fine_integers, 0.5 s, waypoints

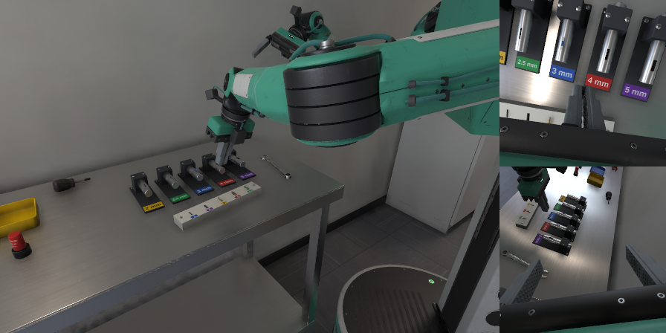R 584 -232 289, 55 65 -52, 83 -38 41, 110. L 668 80 88, 31 -8 -95, -65 -75 -15, 4. Camera 461 773 432, 17 -88 -45, -98 -18 -1
58449,-23192,28884,-20159,-16386,-14321,11000,66790,7954,8778,-28580,10994,-5085,375

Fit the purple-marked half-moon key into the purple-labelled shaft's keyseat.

58459,-23193,28863,-20160,-16396,-14335,11000,65301,-1921,7640,-29003,11924,-1326,0
